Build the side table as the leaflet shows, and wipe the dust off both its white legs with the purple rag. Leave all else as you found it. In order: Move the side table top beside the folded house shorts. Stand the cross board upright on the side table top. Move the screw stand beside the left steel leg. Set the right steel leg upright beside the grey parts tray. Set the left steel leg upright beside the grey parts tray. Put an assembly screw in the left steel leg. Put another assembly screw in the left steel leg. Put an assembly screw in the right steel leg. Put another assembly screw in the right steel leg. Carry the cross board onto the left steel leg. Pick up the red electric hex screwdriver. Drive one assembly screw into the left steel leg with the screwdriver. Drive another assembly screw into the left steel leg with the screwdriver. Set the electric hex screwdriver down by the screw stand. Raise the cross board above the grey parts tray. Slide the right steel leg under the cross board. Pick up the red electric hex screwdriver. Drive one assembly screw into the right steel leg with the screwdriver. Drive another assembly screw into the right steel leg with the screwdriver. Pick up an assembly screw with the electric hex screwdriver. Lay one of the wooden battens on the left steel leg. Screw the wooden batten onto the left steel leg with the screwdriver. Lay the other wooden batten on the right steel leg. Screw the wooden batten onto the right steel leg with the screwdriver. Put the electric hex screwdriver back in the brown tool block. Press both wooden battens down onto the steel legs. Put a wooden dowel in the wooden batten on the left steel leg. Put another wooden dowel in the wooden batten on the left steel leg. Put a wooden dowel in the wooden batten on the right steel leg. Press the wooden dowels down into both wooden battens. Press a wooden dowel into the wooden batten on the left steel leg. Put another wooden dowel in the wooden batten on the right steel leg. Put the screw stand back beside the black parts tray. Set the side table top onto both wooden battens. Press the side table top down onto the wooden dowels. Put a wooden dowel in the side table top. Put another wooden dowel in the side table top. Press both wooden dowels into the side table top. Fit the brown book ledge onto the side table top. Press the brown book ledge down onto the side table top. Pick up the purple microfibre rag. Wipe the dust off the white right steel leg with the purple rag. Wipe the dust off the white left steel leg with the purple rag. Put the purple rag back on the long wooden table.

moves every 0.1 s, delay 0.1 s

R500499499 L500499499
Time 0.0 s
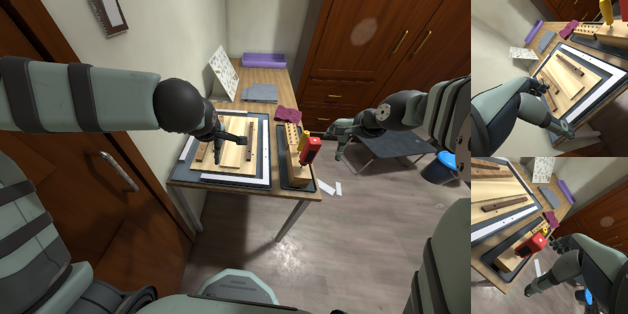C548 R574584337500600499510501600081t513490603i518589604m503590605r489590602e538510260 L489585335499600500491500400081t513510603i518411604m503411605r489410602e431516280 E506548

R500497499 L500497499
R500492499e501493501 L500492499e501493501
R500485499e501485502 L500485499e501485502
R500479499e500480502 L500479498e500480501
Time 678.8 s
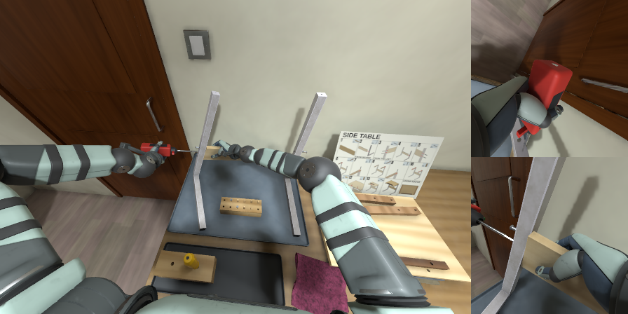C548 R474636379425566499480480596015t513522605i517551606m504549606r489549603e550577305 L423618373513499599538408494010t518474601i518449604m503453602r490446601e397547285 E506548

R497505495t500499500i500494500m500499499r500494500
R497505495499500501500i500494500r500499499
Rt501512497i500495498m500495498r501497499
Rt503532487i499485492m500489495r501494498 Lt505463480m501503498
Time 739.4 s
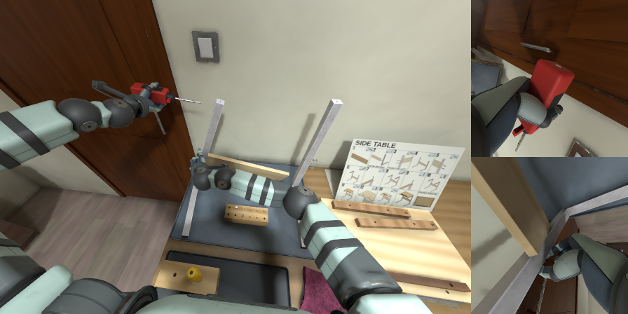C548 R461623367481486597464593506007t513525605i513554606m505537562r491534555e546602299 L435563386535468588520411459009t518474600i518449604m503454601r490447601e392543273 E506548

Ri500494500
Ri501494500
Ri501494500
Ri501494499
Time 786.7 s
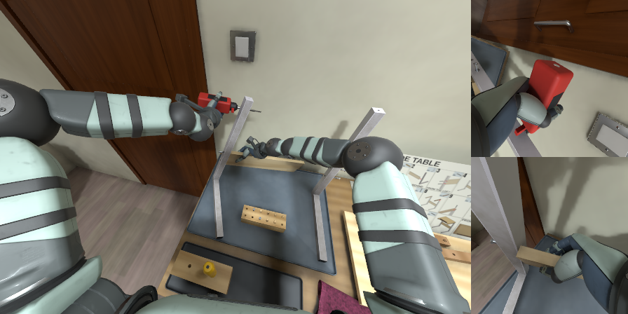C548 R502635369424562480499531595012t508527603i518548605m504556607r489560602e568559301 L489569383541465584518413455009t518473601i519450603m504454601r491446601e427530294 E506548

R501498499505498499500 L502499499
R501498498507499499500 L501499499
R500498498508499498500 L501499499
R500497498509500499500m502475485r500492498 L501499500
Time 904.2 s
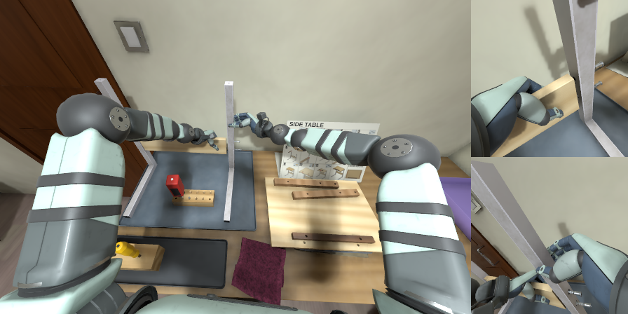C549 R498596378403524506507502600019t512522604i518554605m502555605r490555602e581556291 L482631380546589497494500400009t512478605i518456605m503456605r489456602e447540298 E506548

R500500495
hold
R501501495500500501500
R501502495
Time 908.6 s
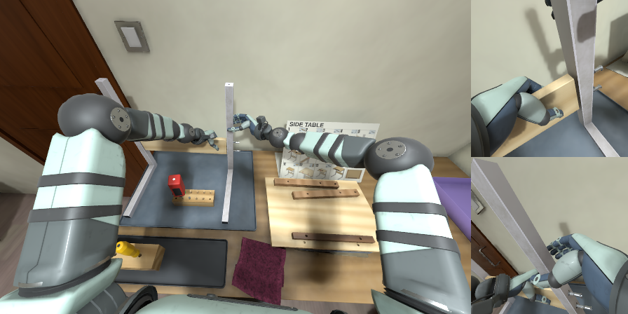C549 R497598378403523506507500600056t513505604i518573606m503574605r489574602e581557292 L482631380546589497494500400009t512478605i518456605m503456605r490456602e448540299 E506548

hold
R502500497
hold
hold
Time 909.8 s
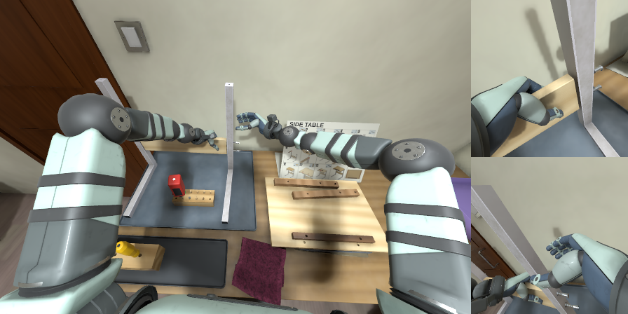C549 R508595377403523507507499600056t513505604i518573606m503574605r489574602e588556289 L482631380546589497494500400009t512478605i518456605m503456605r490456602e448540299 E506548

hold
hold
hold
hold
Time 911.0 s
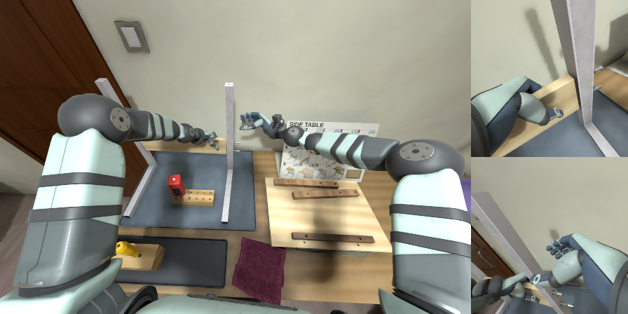C549 R509595377403523507507499600056t513505604i518573606m503574605r489574602e588556289 L482631380546589497494500400009t512478605i518456605m503456605r490456602e448540299 E506548

R508507472t500494500i500506500m500505500r500506500
R505513460500501499500t500491500i500509500m500508500r500509500
R496518452t500492500i500508500m500508500r500508500
R485523453501499499500
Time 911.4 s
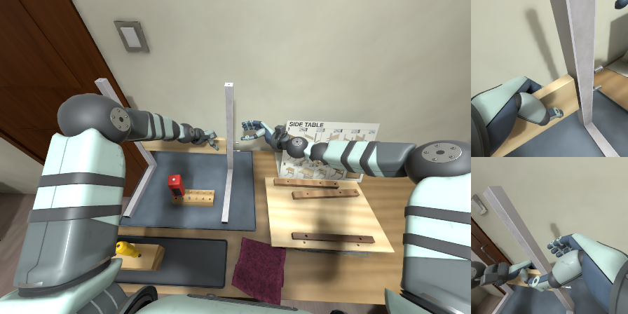C549 R510599364403523508508499600070t513498604i518581606m503580605r489581602e593553285 L482631380546589497494500400009t512478605i518456605m503456605r490456602e447540298 E506548

R476526458501498499500
R467528465501497499500
R461528470502495499500e465529525
R458528472502495499500
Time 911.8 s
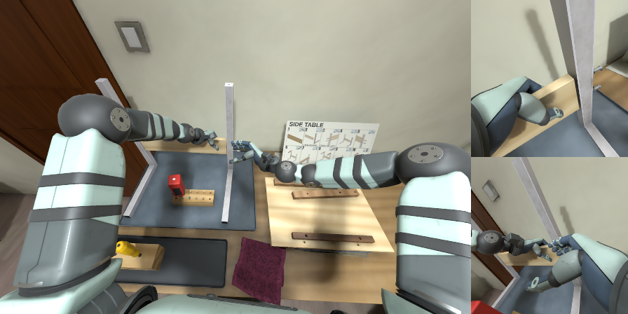C549 R495611347403525504504497600076t513495604i518584606m503584605r489584602e590559289 L482631380546589497494500400009t512478605i518456605m503456605r490456602e448540299 E506548

R457529472502495499500
R456528472
R456526473501498500500
R458524475500498501500
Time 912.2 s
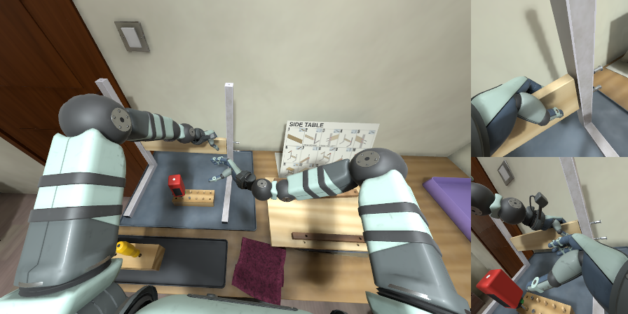C549 R478622337403526500499496600076t513495604i518584606m503584605r489584602e579567295 L482631380546589497494500400009t512478605i518456605m503456605r490456602e448540299 E506548

R463522477
R475515483
R488508490
R497504494
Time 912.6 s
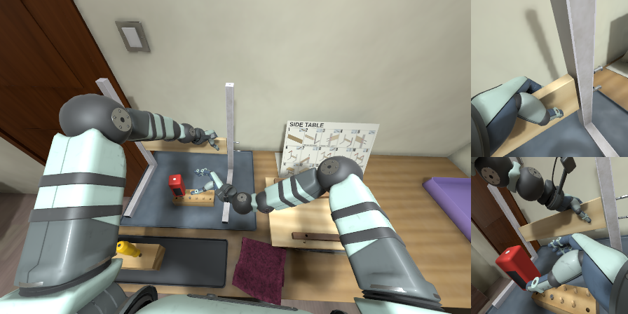C549 R464630330403525499498496600076t513495604i518584606m503584605r489584602e565577298 L483631381546589497494500400009t512478605i518456605m503456605r490456602e449540299 E506548

hold
hold
hold
hold
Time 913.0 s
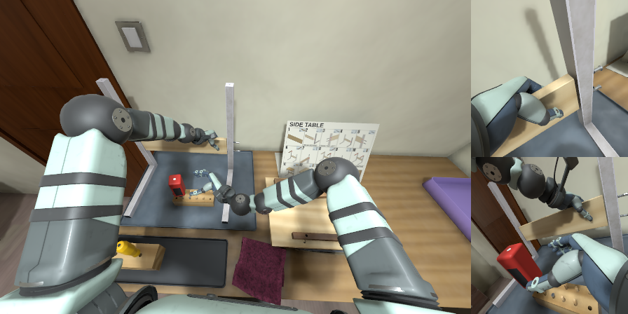C549 R464630330403525499498496600076t513495604i518584606m503584605r489584602e565578298 L483631381546589497494500400009t512478605i518456605m503456605r490456602e448541299 E506548

hold
hold
hold
hold
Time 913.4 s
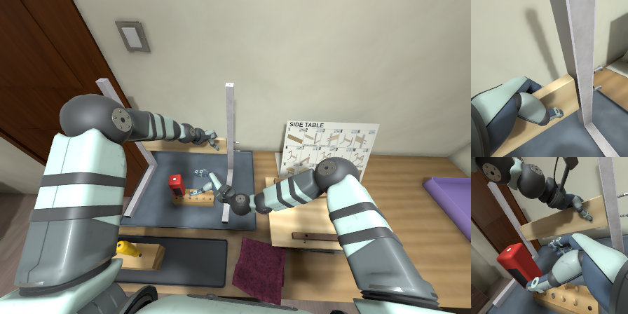C549 R464630330403525499498496600076t513495604i518584606m503584605r489584602e565577298 L483631381546589497494500400009t512478605i518456605m503456605r490456602e448541299 E506548

R499501497501498501500
R497502498501496501500
R492504498501491501500
R488506498502488501500
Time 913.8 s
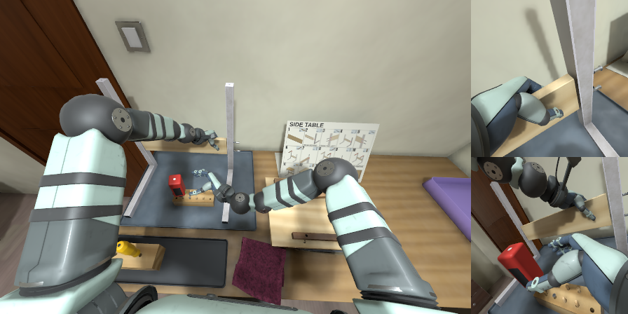C549 R462631330403524493491495600076t513495604i518584606m503584605r489584602e564578298 L483631381546589497494500400009t512478605i518456605m503456605r490456602e448541299 E506548

R485506498502489502500
R485505497502491502500
R486504496
R487504495501498500500
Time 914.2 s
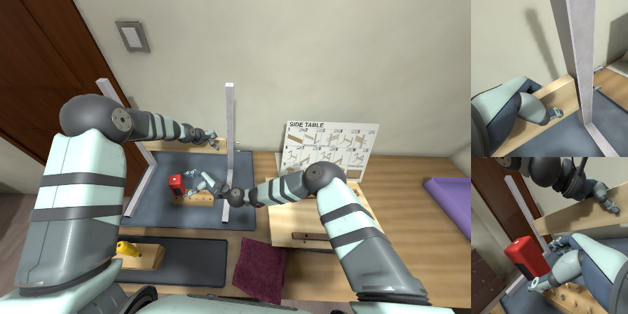C549 R456633330404522481479493598076t513495604i518584606m503584605r489584602e560581298 L483631380546589497494500400009t512478605i518456605m503456605r490456602e448541299 E506548

R487503494
R488503494
R488503494500500500500
R488504493
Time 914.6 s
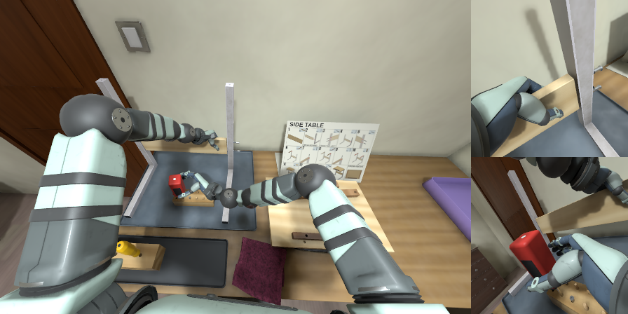C549 R449634329404522480478493597076t513495604i518584606m503584605r489584602e554584298 L483631381546589497494500400009t512478605i518456605m503456605r490456602e449541299 E506548

R488503494
R488503494
R489503494
R490502494
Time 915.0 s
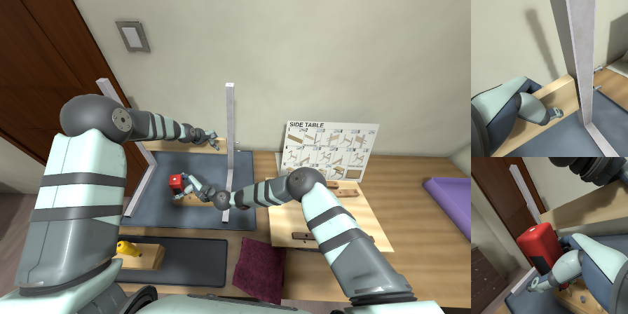C549 R444636328404522480479493597076t513495604i518584606m503584605r489584602e550586297 L483631381546589497494500400009t512478605i518456605m503456605r490456602e449541299 E506548

R494501495
R498501496
R500501496
hold
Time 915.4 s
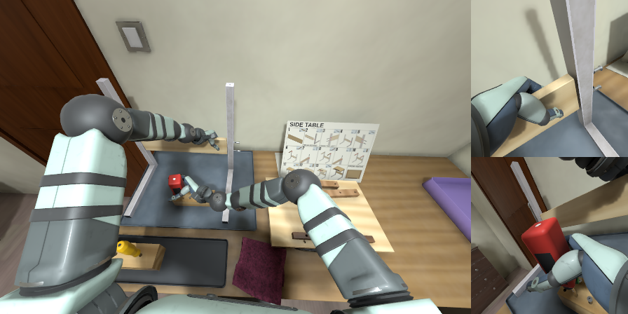C549 R441636327404522481479493597076t513495604i518584606m503584605r489584602e548587297 L483631381546589497494500400009t512478605i518456605m503456605r490456602e449541299 E506548

hold
hold
hold
Rt500503500i500499500m500498500r500499500
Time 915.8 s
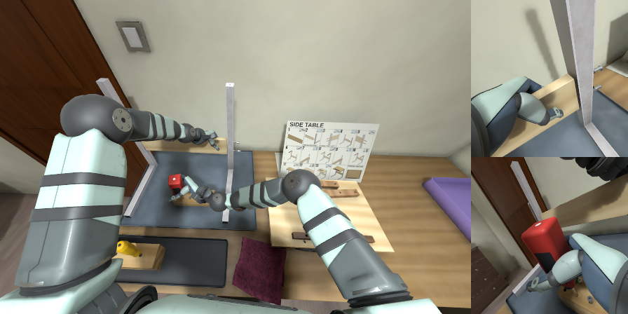C549 R441636327404522481479493597076t513495604i518584606m503584605r489584602e547587297 L483631381546589497494500400009t512478605i518456605m503456605r490456602e449541299 E506548

Rt500506500i500496500m500495500r500495500
Rt500506500m500495500
Rt500506500i500497500m500495500r500495500
Rt500506500i500497500m500495500r500495500
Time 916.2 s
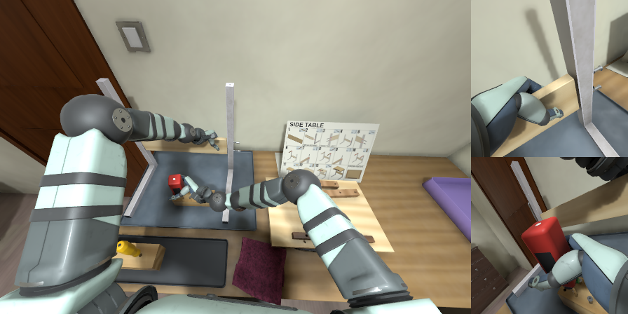C549 R441636327404522481479493597065t513502604i518580606m503579605r489579602e547587297 L483631381546589497494500400009t512478605i518456605m503456605r490456602e449541299 E506548

Rt500506500i500496500m500495500r500495500
Rt500506500m500495500r500495500
Rt500505500i500497500m500495500r500495500
Rt500505500i500497500m500495500r500495500
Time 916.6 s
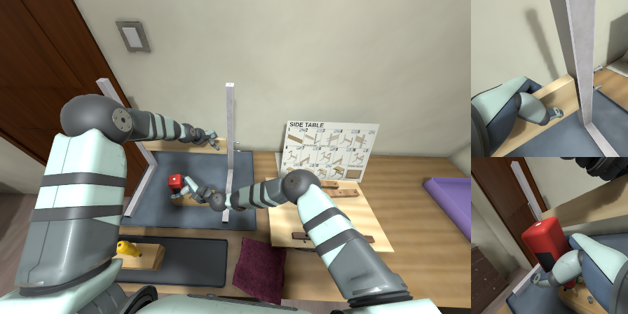C549 R441636327404522481479493597053t513508604i518576606m503572605r489573602e547587297 L483631381546589497494500400009t512478605i518456605m503456605r490456602e449541299 E506548

Rt500505500i500496500m500495500r500495500
Rm500495500r500495500
Rt500504500i500496500m500495500r500495500
Rt500504500i500496500m500495500r500495500
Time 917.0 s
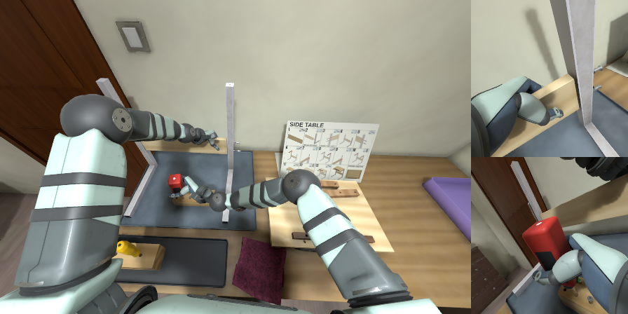C549 R441636327404522481479493597043t513513604i517571606m503566605r489566602e547587297 L483631381546589497494500400009t512478605i518456605m503456605r490456602e449541299 E506548

Ri500496500m500495500r500495500
Rt499503500i500496500m500495500r500495500
Rt499498500i500495500m500495500r500495500
Ri500495500m500495500r500500499
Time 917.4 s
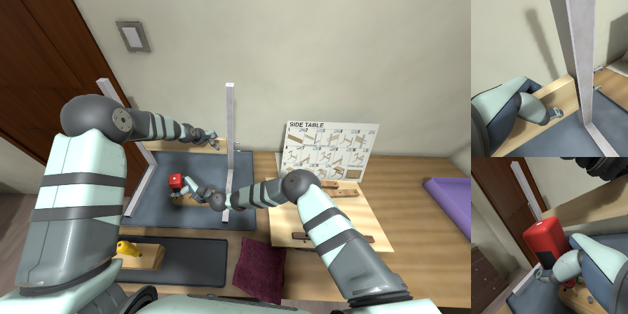C549 R441636327404522481479493597034t513516604i517566606m503560605r489562603e547587297 L483631381546589497494500400009t512478605i518456605m503456605r490456602e449541299 E506548

Rt500498500i500494500m500495500r500501500
Ri500494500m500495500
Ri500494500m500495500
Ri500494500m500495500
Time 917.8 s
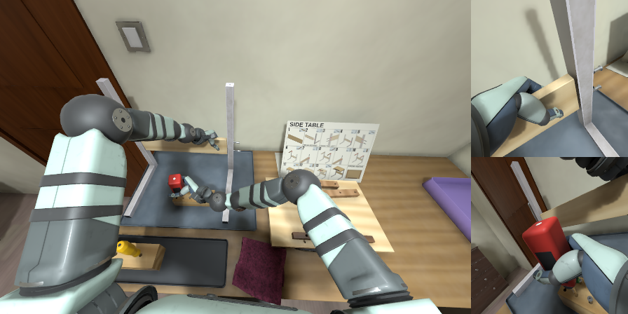C549 R441636327404522481479493597031t512514604i517560606m503554605r489563602e547587297 L483631381546589497494500400009t512478605i518456605m503456605r490456602e449541299 E506548

Ri500499500m500495500
Rt500502500i500498500m500499500r500499500
Rt502522495i500488496m500495497r500496499
Rt504540485i499477491m501490495r501494498
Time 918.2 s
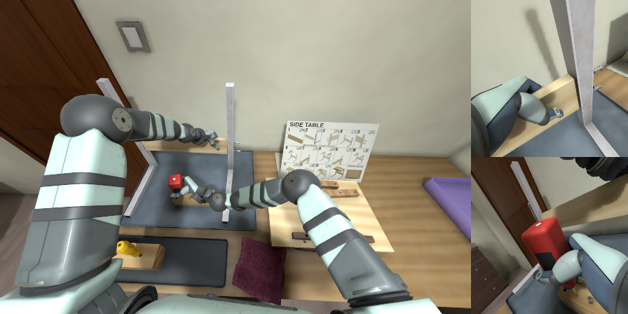C549 R441636327404522481479493597023t513518604i518555605m503551605r489562602e547587297 L483631381546589497494500400009t512478605i518456605m503456605r490456602e449541299 E506548

Rt506546475i499472486m501485492r501491498
Rt505541477 Lt508451467m502523482r501509495
Rt505539478i500475488r500492498
Ri499477489r500492498
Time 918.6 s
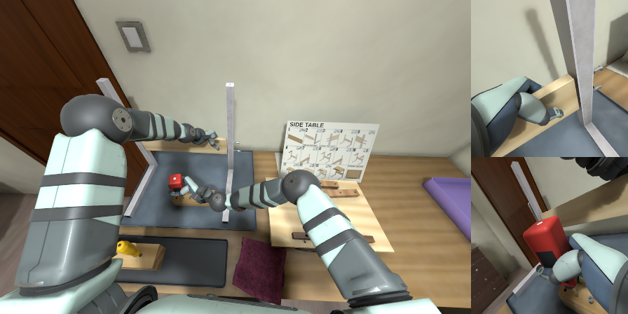C549 R441636327404522480479493597014t514523602i518551603m504549603r490559602e547587297 L483631381546589497494500400009t512478605i518456605m503456605r489456602e449541299 E506548

hold
hold
hold
Rt504540478i498478491
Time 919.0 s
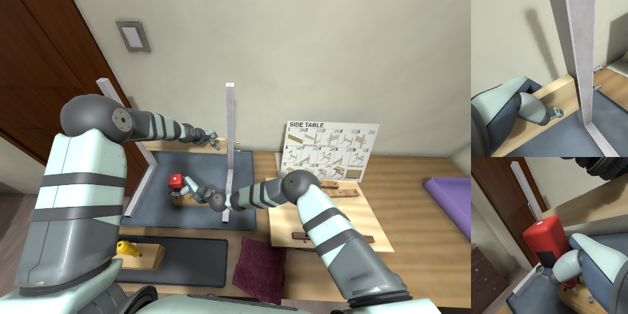C549 R441637327404522481479493597014t514522602i518551603m504548603r490559602e547587297 L483631381546589497494500400009t512478605i518456605m503456605r489456602e449541299 E506548

hold
hold
hold
R501498497
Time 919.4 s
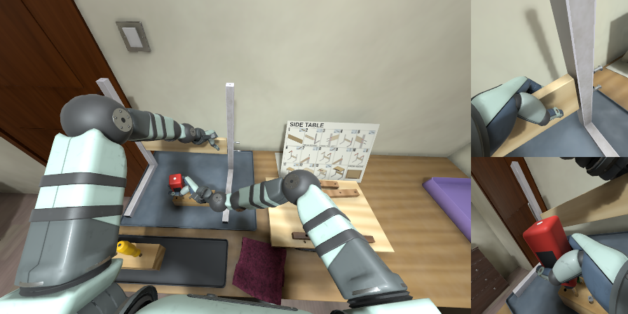C549 R441636327404522481479493597015t514522602i518551603m504548603r490559602e547587297 L483631381546589497494500400009t512478605i518456605m503456605r489456602e449541299 E506548

R501497498500500499500
R500494499499500497500
R499490499498499496500
R499484498499499497500
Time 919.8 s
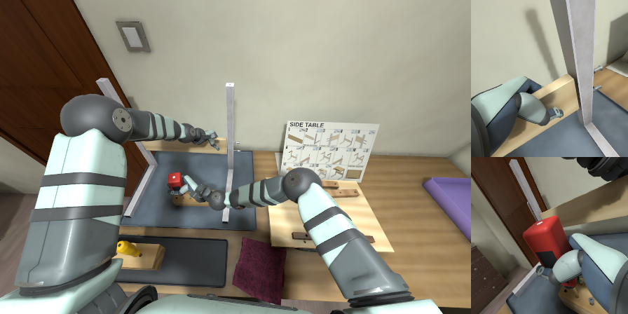C549 R440634328405524480478496598015t513522602i518551603m504548603r490559602e548584297 L483631381546589497494500400009t512478605i518456605m503456605r489456602e449541299 E506548

R500480498499500498500
R501476497500500498500
R504475495
R512477487i498477489m500489495r501491498
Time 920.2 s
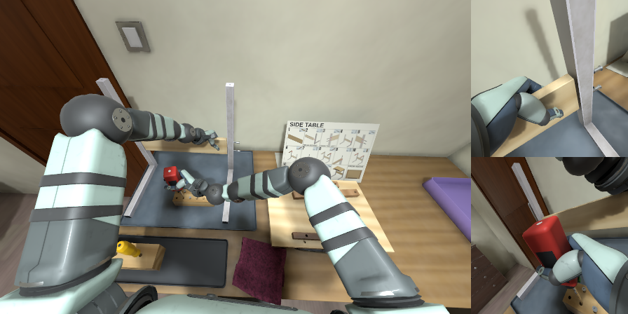C549 R440626328406526480478498598015t513522602i518551603m504548603r490559602e549577297 L483631381546589497494500400009t512478605i518456605m503456605r489456602e449541299 E506548

R520482481499501500500
R529489483496504503500
R536495489493507506500
R540501499490510509500i498479491r500491497e525520502
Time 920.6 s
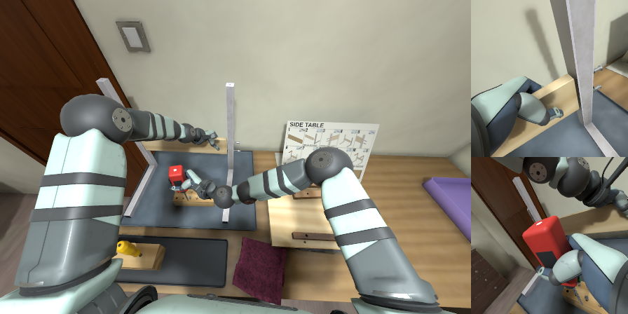C549 R452619322403521485485503599014t513522602i518551603m504548603r490558602e561569298 L483631381546589497494500400009t512478605i518456605m503456605r489456602e449541299 E506548

R541504509487513511500
R541506513485515513500
R540506513485515513500
R540506513485515512500
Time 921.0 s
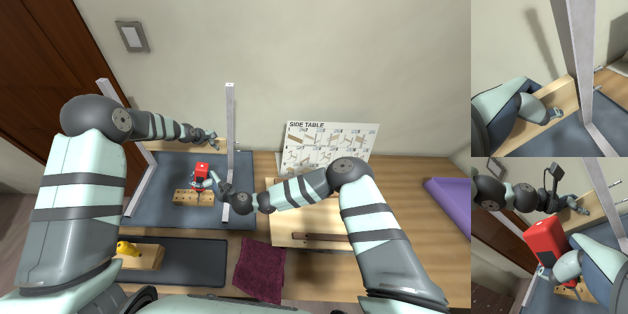C549 R466620328400504502502522598014t513522602i518551603m504548603r490558601e571576297 L483631380546589497494500400009t512478605i518456605m503456605r489456602e448541299 E506548

R539505513485515512500
R538506512485515513500
R538507512485515513500
R537507513485515513500
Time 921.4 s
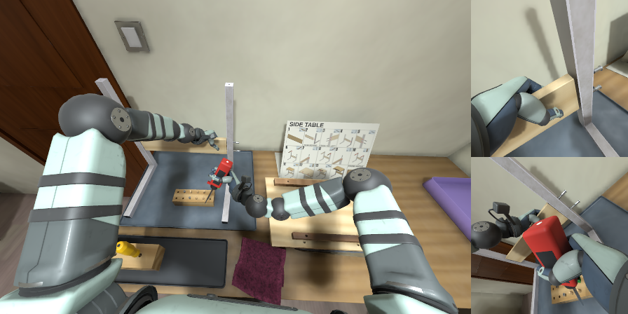C549 R483622336404488526518546587014t513523602i518551603m504548603r490558601e583582294 L482631380546589497494500400009t512478605i518456605m503456605r489456602e448540299 E506548

R536508513485515512500
R536508513485515512500
R536508513485515513500
R536507513485515513500
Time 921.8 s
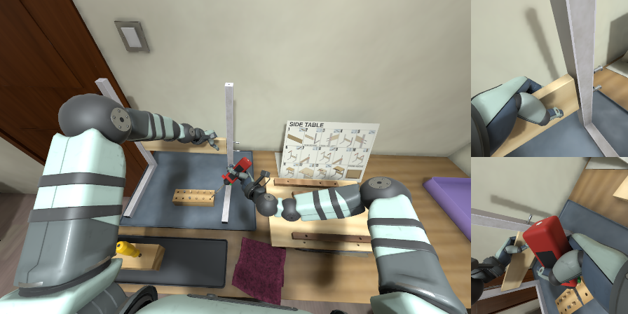C549 R501625346419479554525572565014t513523602i518551603m504548603r490558601e595586288 L482631380546589497494500400009t512478605i518456605m503456605r489456602e448540299 E506548

R536507514485515512500
R538508516485516512500
R539508517485516512500
R541508519485516513500
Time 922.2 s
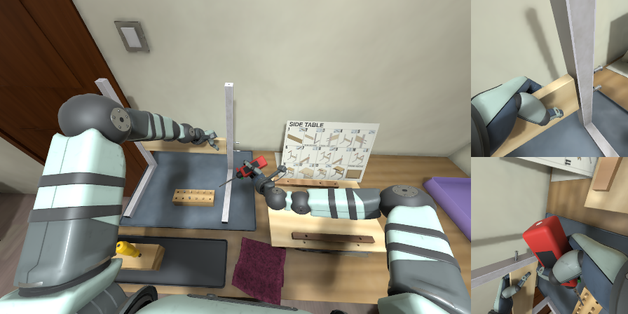C549 R518628355438481576523589540014t513523602i518551603m504548603r490558601e603586282 L482631380546589497494500400009t512478605i518456605m503456605r489456602e447540299 E506548

R543508521485516513500
R544508521484516512500
R544508521484516512500
R543508521485516512500
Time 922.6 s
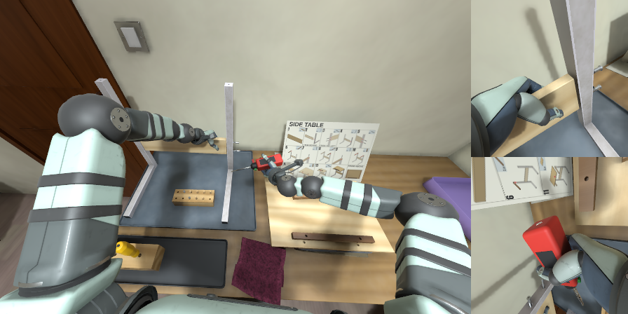C549 R534631364459490590513598517014t513523602i518551603m504548603r490558601e608585279 L482631380546589497494500400009t512478605i518456605m503456605r489456602e447540299 E506548

R539508521486515511500
R528506521490511508500
R516505520494506504500
R507505518497503502500
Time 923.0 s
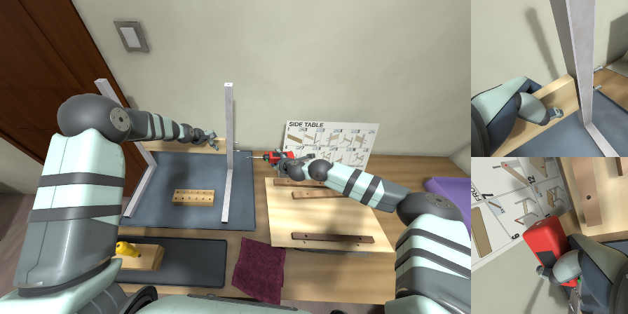C549 R549635376478502597500600498014t513523602i518551603m504548603r490558601e607584279 L482631380546589497494500400009t512478605i518456605m503456605r489456602e447540298 E506548

R502504515
R500503509
R500501503
R501500500
